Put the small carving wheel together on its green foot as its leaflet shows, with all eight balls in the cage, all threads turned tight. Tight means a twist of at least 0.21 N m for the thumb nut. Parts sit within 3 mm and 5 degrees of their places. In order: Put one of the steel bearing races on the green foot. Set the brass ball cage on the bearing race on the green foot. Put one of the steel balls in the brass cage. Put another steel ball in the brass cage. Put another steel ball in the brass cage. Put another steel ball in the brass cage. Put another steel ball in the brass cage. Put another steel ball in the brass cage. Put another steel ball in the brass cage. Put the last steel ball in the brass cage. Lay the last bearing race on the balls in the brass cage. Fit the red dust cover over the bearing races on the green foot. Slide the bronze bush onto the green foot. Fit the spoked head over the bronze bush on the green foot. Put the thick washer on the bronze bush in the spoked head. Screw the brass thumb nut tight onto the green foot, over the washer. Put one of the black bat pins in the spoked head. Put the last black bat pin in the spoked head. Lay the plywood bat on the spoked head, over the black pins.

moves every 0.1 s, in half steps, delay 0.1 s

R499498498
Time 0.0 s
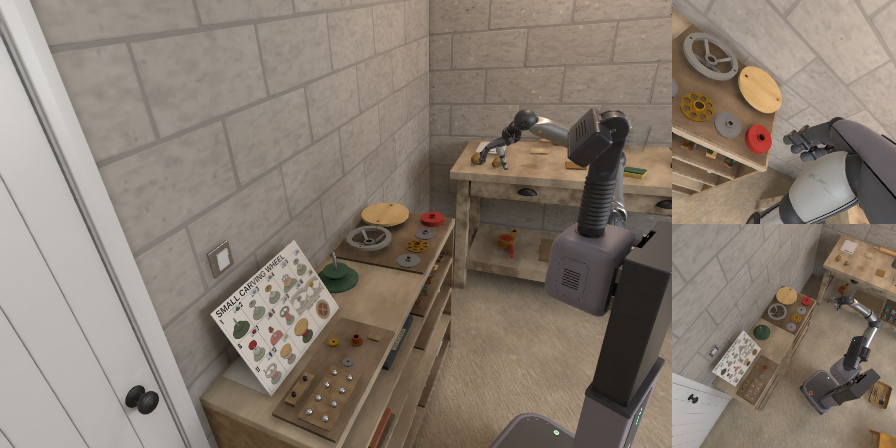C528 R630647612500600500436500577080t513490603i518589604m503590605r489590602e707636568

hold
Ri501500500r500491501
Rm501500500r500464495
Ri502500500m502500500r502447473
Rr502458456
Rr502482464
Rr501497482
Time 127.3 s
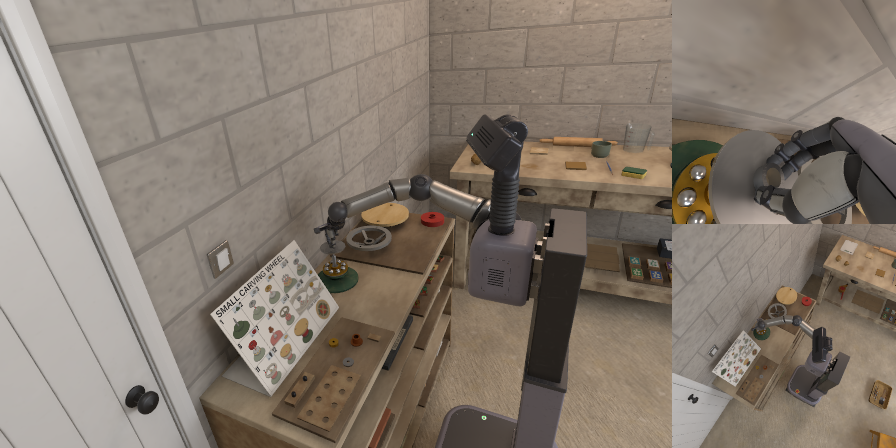C528 R474703589500600500470500595016t513523604i520553606m504552606r491536547e556645571

hold
hold
hold
R504500500502500499500
R506506504
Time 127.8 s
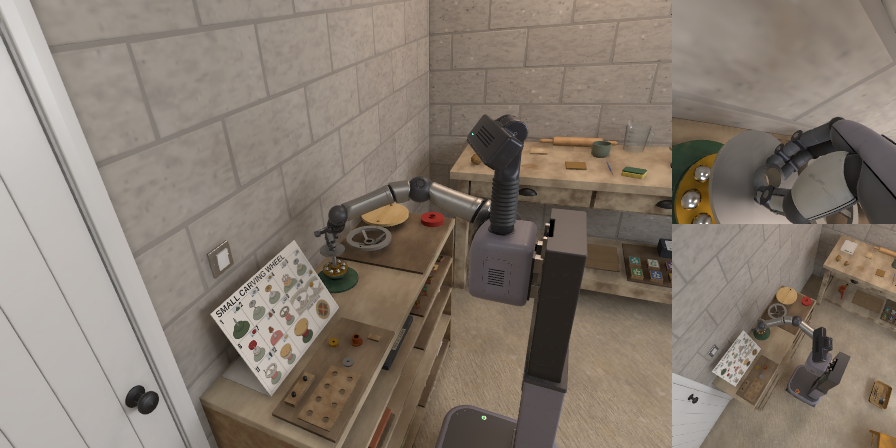C528 R473705589500600500469500595016t513523604i520553606m504552606r491536547e556646571

R505518502e499514507
R503528501502500499500
R502530499
R502528499
R503532497
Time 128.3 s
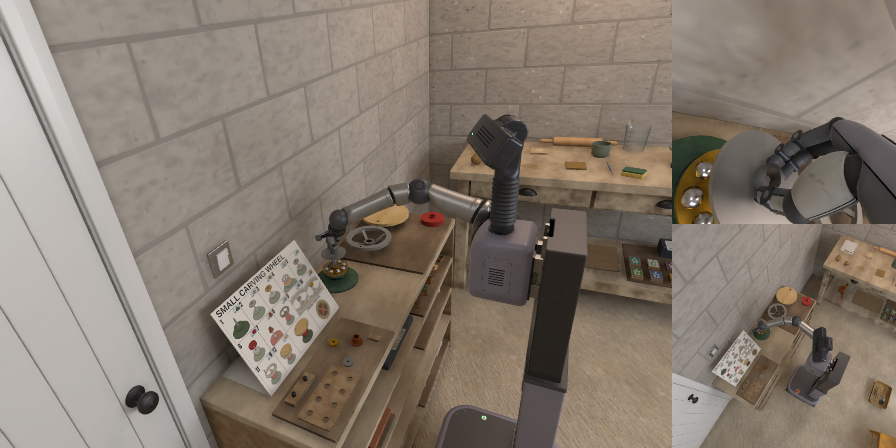C528 R474710590501600501469499595016t513523604i520553606m504552606r491536547e556649572

R503538497
R501544497
R501544497
R501532497t502527489
R501518497
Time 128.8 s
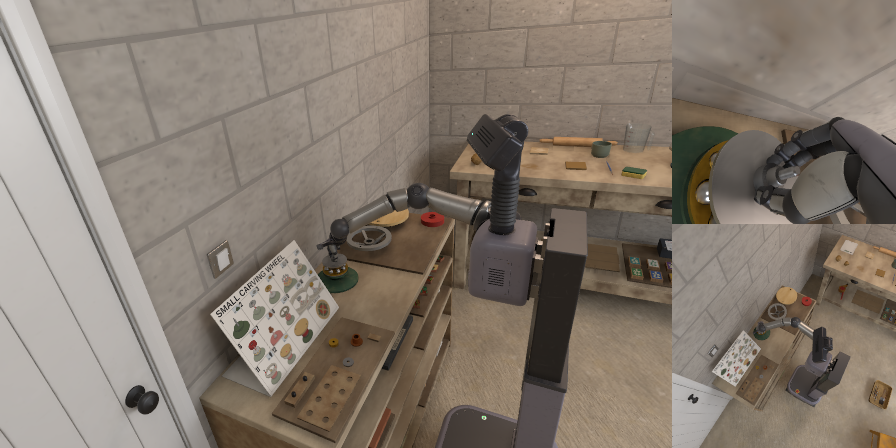C528 R474720590501600501469499595016t513523604i520553606m504552606r491536547e554654572

R501506497
hold
hold
hold
R502500499t501514496i499492498m500493497
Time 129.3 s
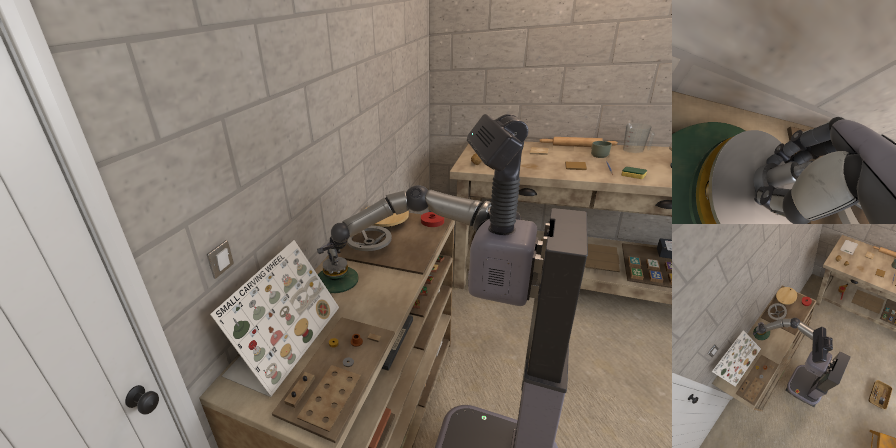C528 R474722590500600501469499595016t513523604i520553605m504552606r491536547e554654571

Rt501500500i500499500m500499500
R504498498t500499500i500502500m500502500
R504492498t500498500i499503500m500503500
R504478500500502500500t500497500i499504500m500504500
R514462507500504500500t500493500i500508500m500508500r500499502e516480515
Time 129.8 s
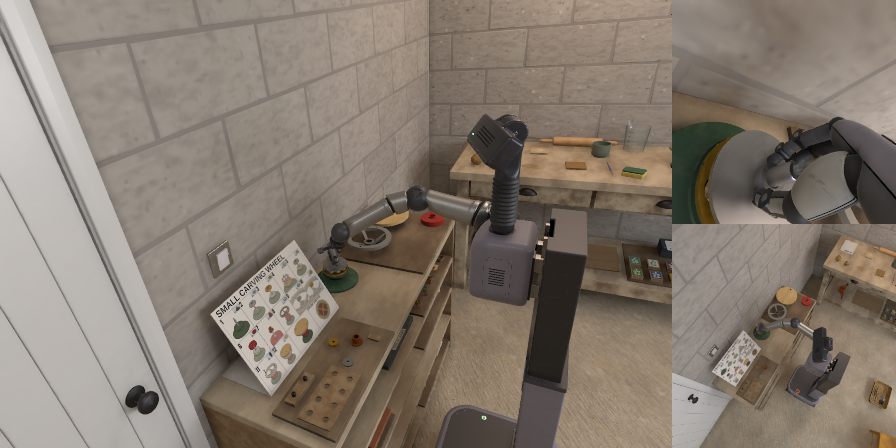C528 R474722590500600501469499595021t513521605i520555606m504554606r491536547e554654571

R539458528500506500500t500486499i500515499m501515499r500499504e536468536
R567468551500508500500t500486499i500515499m501516499r500498505e556464556
R589482569500510500500t500491500r500499505e572464566
R598494576498510501500r500499504e582472568
R602502579500510500500e586478564
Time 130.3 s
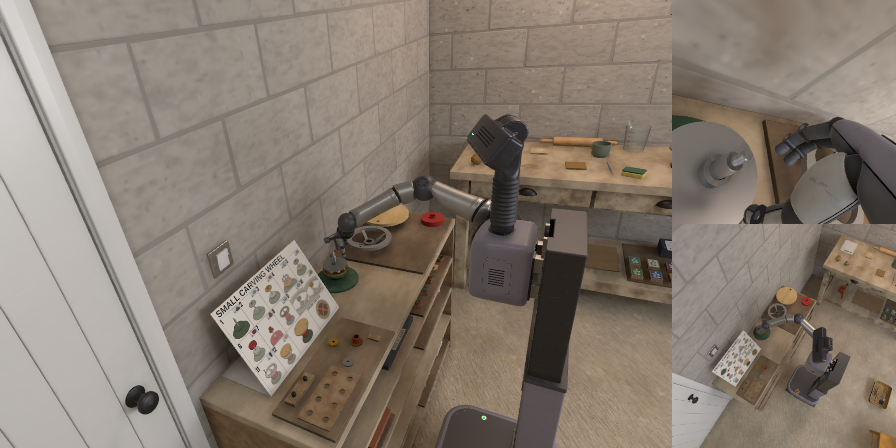C528 R484716598500600502474499596053t513506604i520572605m505572605r491534553e562648580

R604504580500508500500e588484559
R604504580500508500500e588488552
R604504580499510498500e590494547
R603504581499510498500e589500541
R602504579499510498500e591506536
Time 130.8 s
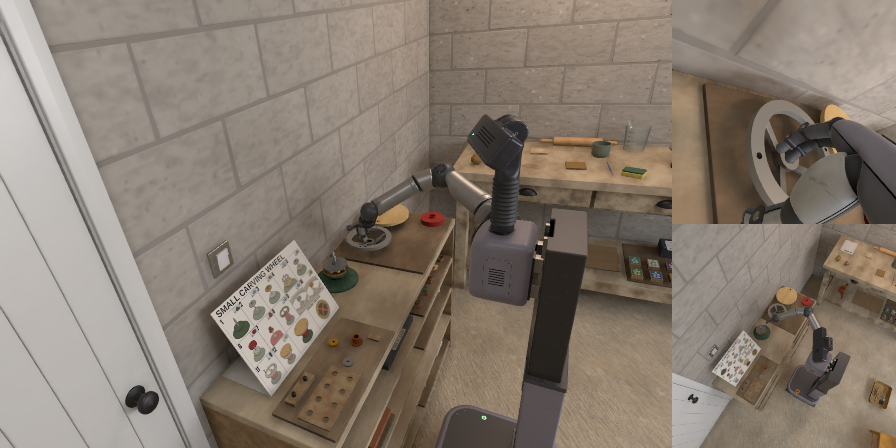C528 R508717619500600501481499598056t513505604i520573605m505574605r491533555e586644595

R602504579500510500500e591510531
R604504580500510500500e591514527
R603504581500510500500e593518521
R603504581500508500500
R602504579500508500500
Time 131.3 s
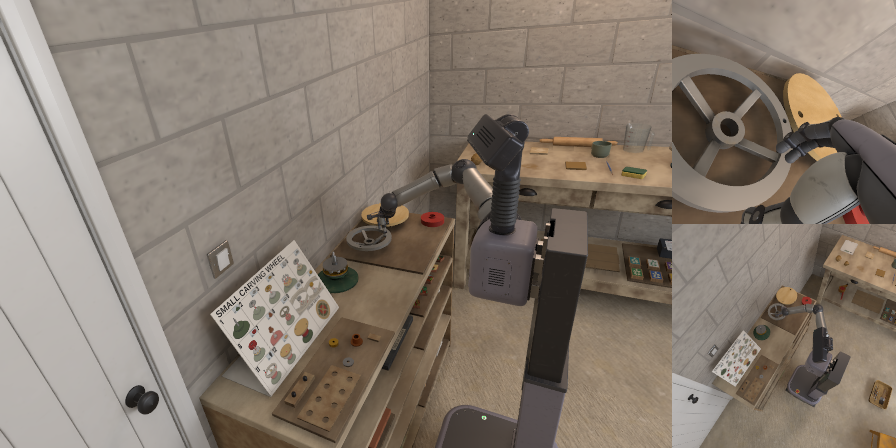C528 R531718638500600501488499599056t513505604i520573605m505574605r491533555e606648601

R603504581502510499500
R603504581502510499500
R603504581500510500500
R603504581499510498500
R603504581499510498500
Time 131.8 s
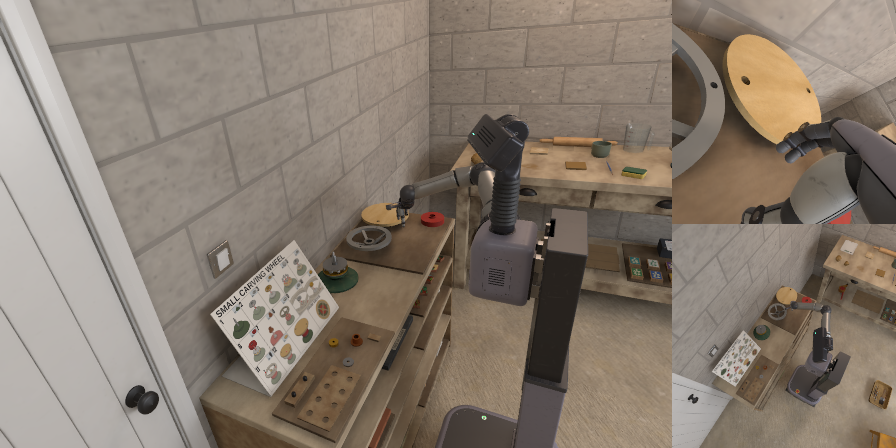C528 R551719655499600501495499600056t513505604i520573605m505574605r491533555e620652602

R602504579502510499500
R600504580502510499500
R603504581502508499500
R600506580500508500500
R593518574500510500500
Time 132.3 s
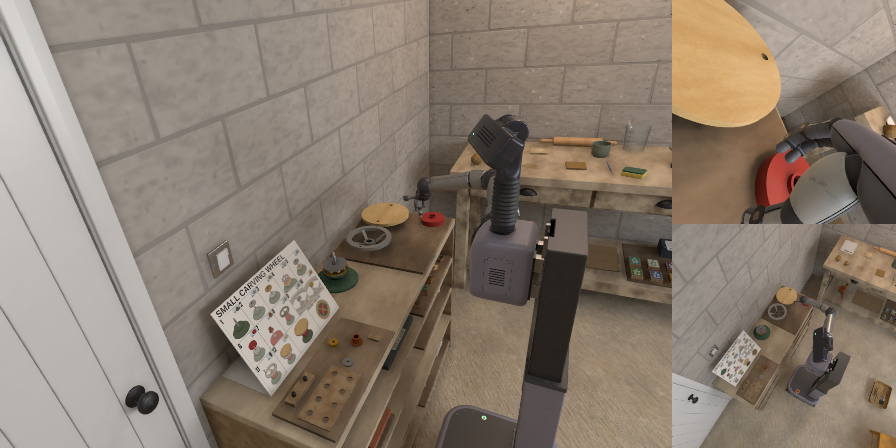C528 R574720673500600500502500600056t513505604i520573605m505574605r491533555e630659602

R582532564500510500500e486508504
R555544543502508499500e477510508
R527548521502506499500
R507534506
hold
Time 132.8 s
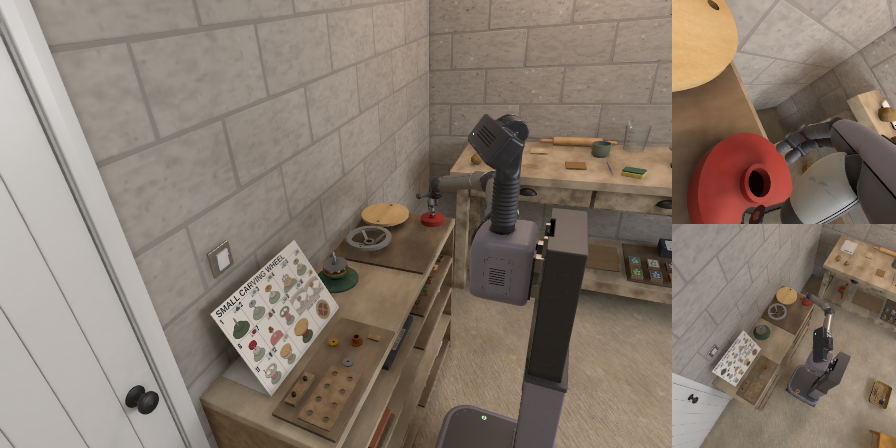C528 R589728686500600500508500600056t513505604i520573605m505574605r491533555e628661602

hold
hold
R501504497t500505500i500495500m500496500
R504510498t500506500i500494500m500495500
R504514498i500494500
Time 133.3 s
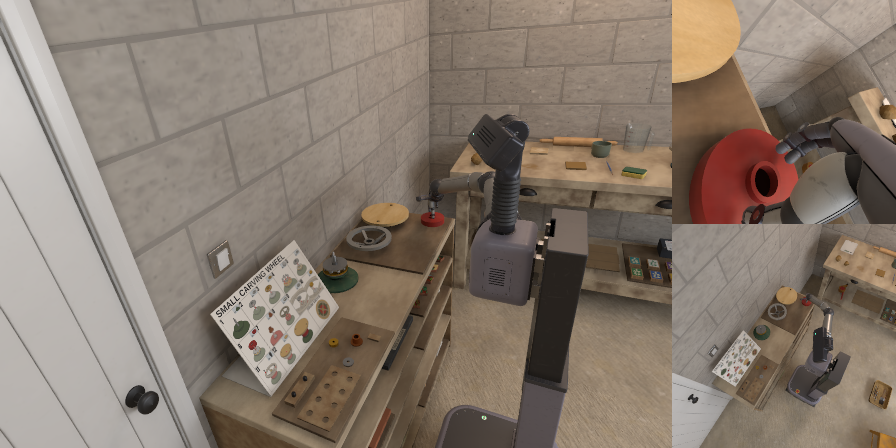C528 R590731687500600500509500600049t513508605i520570605m505571605r491533555e626662603

R504514498t500505500i500495500m501495500
Rt500504500i500495500m501495500
Rt500504500i500496500m500495500
Rt500504500i500496500m500495500
Rt500504500i500496500m500496500
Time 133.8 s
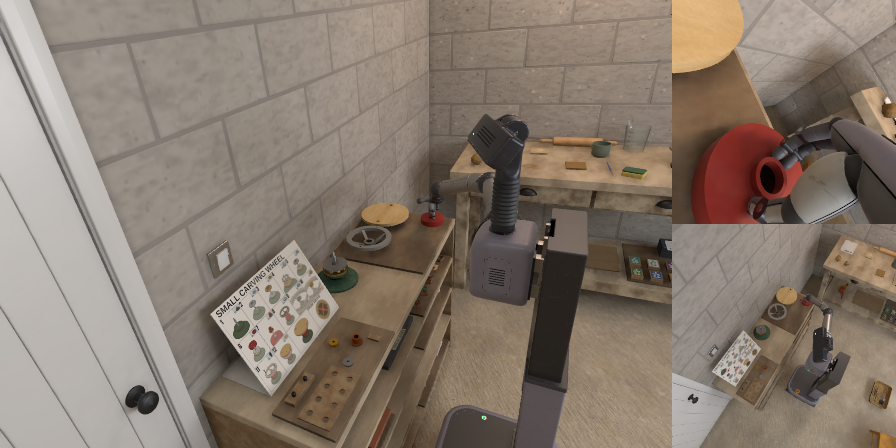C528 R590733687500600500509500600037t513514605i520563605m505564605r491533555e626662603

Rt500504500i500496500m500496500
Rt500504500i500501500m500496500
Rt500505500m500501500
Rt500510498i500495499m500496499
Rt501519495i499490498m499491497r500500498
Rt502523493i499487498m499487496
Rr500500497
R499496498t502524492i498486497m500486495
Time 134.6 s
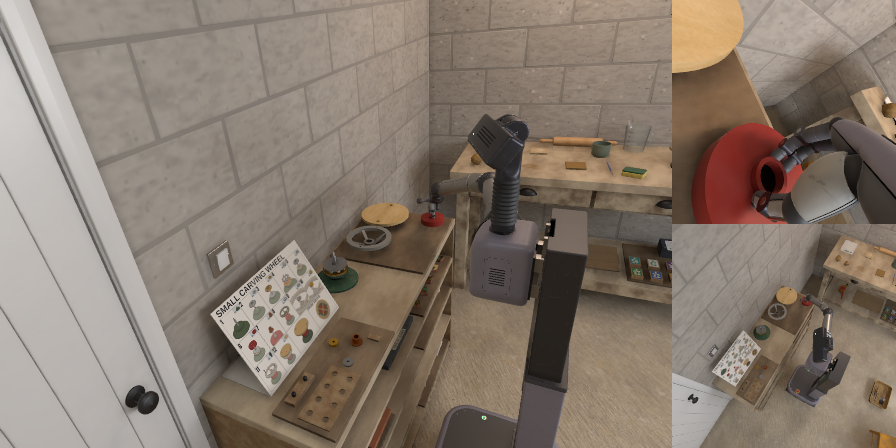C528 R590733687500600500509500600028t513519604i520560605m504560605r491534553e626662603

R498482496r500500498
R495464494500498500500r500500498
R483446477498496501500
R467438456500494500500r500501498
R444444431500492500500t501519495i499490498m501490497r500501498
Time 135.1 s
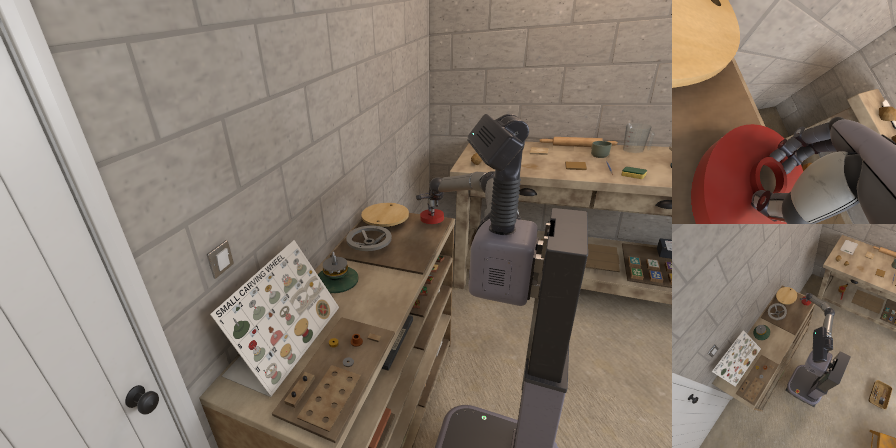C528 R588727685500600500507500600028t513519604i520560605m504559605r491534550e628662602

R428454414500490500500t501522493i499488497m500489496r500501498
R419462405500490500500t502525492i498487496m500487495r500501498
R416468402500490500500t502527491i498485496m500486495
R414470403500492500500r500501499
R411470406500492500500i498486496
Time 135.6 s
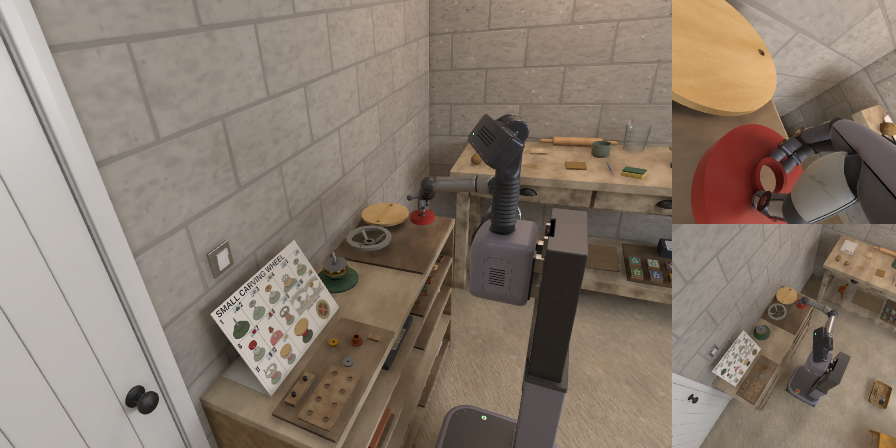C528 R571717664500600500500500600028t512519604i521559605m505560605r491535547e636664600

R409470407500492500500
R408470408500490500500
R408472410498490501500
R407470411497490499500e439448506
R406470413497490499500
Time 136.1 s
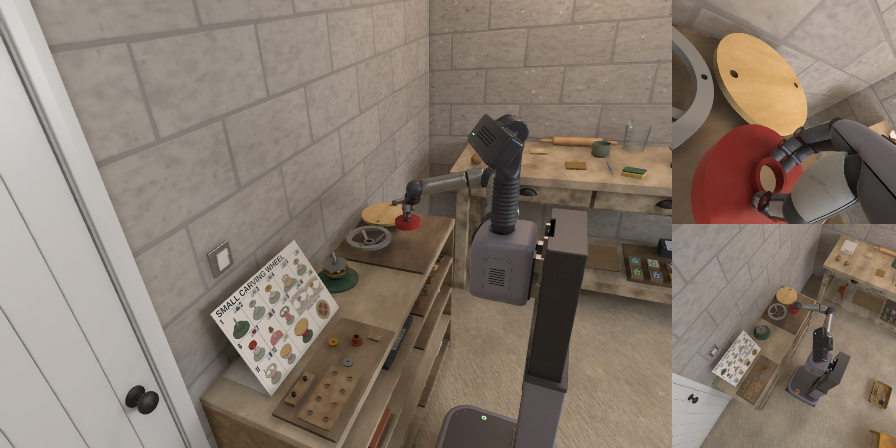C528 R551711644500600501493499600028t512519604i520559605m505560605r491536547e626653602

R404472414500490500500
R400472416500492500500
R398470417500492500500
R399470418500492500500t504527491
R398470421500490500500e409468478
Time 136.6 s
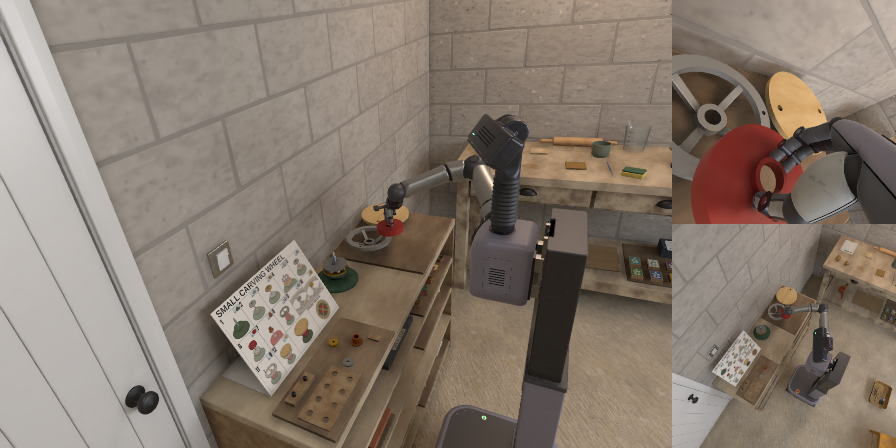C528 R531705627501600501487499599028t512519604i520559605m505560605r491536547e610643600

R397472424498490501500
R395472425498490501500
R394472425501490502500
R394472427501490502500
R393472430501492502500e406498453
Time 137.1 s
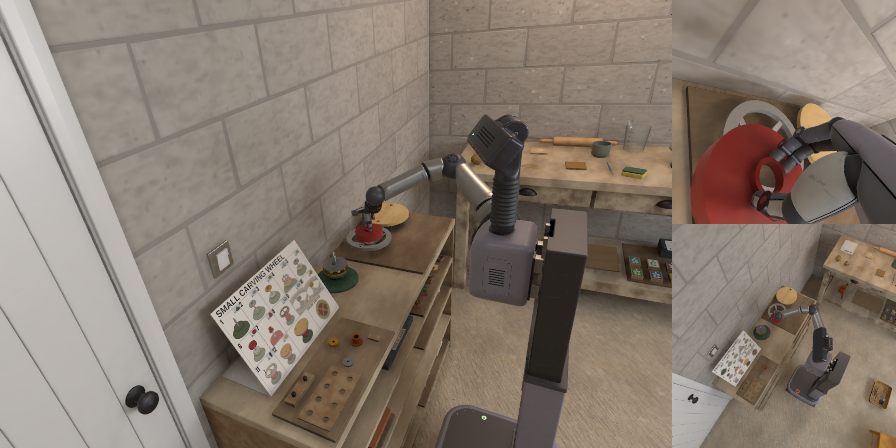C528 R508700610501600500480500598028t513519604i520559605m505559605r491536547e589637593

R392472431500492500500e406506448
R390472432500492500500e405512440
R391474433500490500500e408516432
R397488437501490502500e414526432
R410506442501490502500e424536435
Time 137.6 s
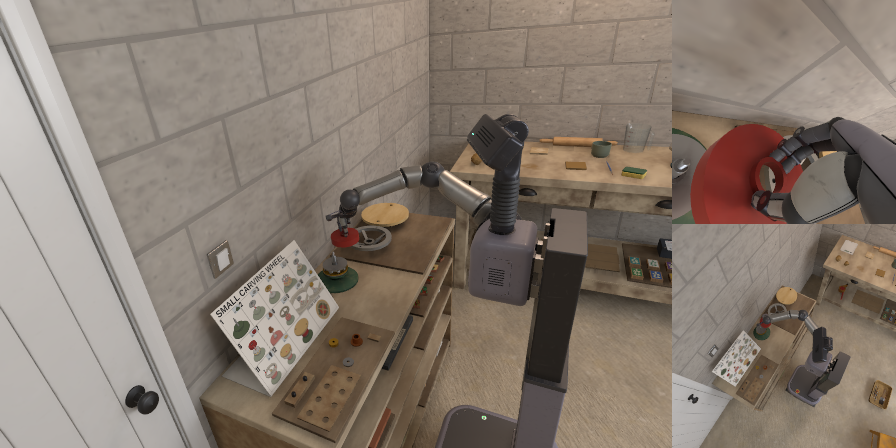C528 R484694595501600500473500596028t513519604i520559605m505559605r491536547e568638580

R440528459501492502500
R469540479501494502500
R491532495
hold
Rt502524492i498487496m500488496
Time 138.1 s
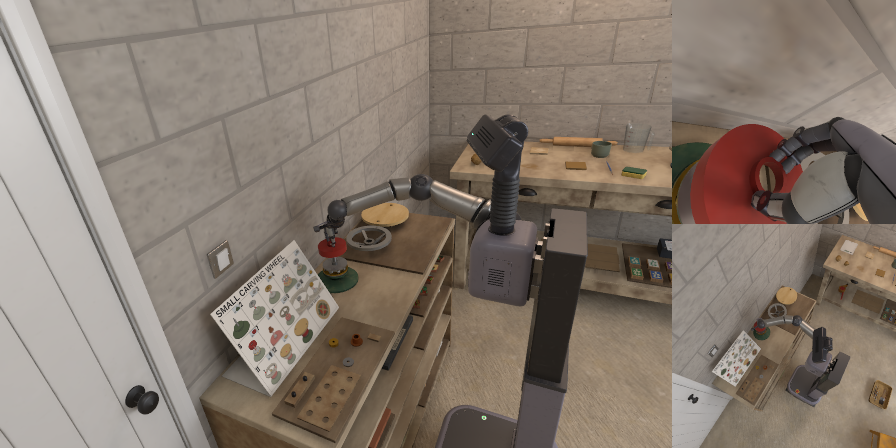C528 R474700589500600500469500595028t513519604i520559605m505559605r491536547e557644571

Rt502519495i498490497m500490497
hold
R501498497
R503502501501500502500
R505506502500500504500t501521494
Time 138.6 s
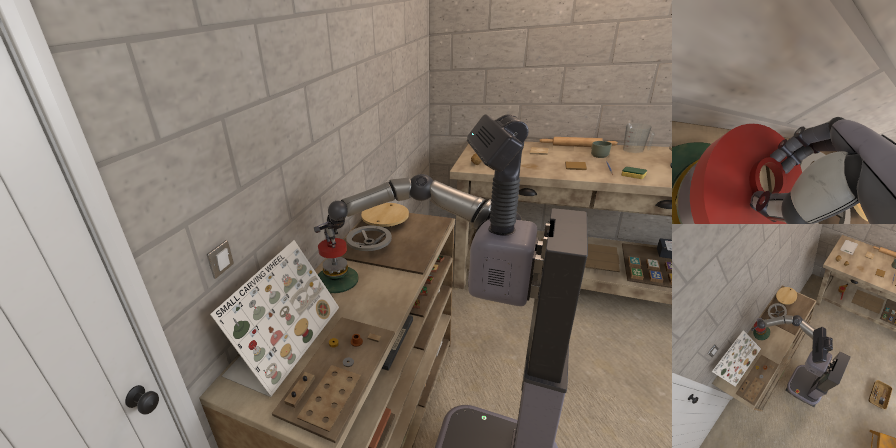C528 R474700589500600500469500595028t513518605i520559605m505559605r491536547e557645571

R505520502
R503536501500500504500
R502560499t502522493i499489497m500489496
R501572497t502523493
R501568497
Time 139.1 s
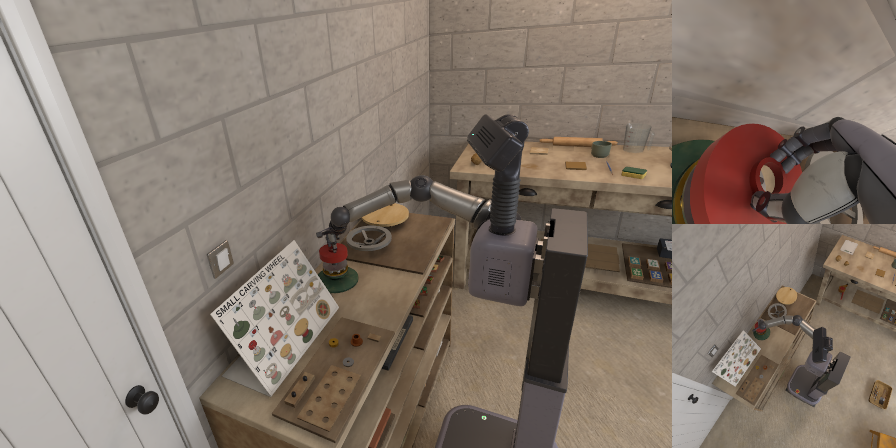C528 R474710590497600500469499595028t513518604i520559605m506559605r491536547e557648573

R501554497t502524493i498488497e493532503
R501530497m499488496
Rt502525492
R502500499
Rt502526492i499487497
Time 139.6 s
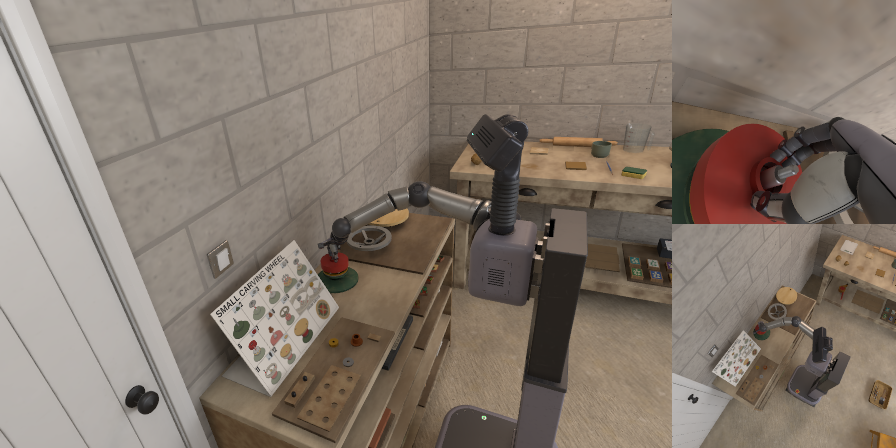C528 R474718590497600500469499595028t513518604i520559605m505559605r491536547e556652573

hold
hold
R501498497500500496500
R501498497501500493500
hold
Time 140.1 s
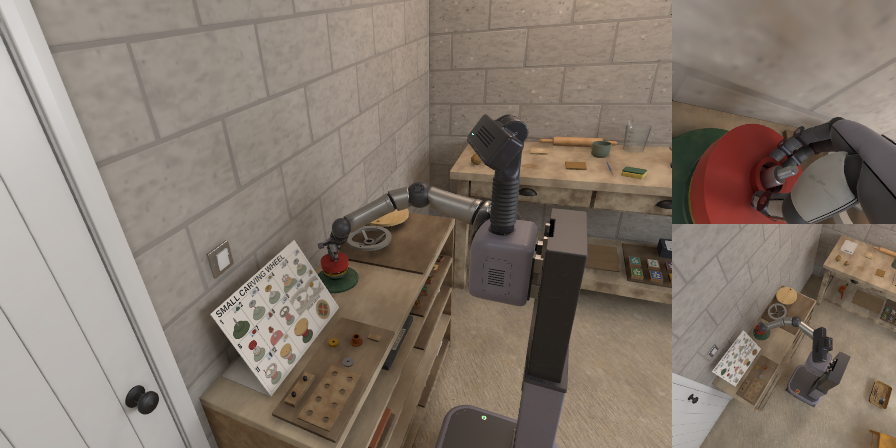C528 R474718590499600500469500595028t513519604i521559605m504559605r491536547e555652573

R499500498
R501504497502500499500
R501510497
R501512497
R501512497
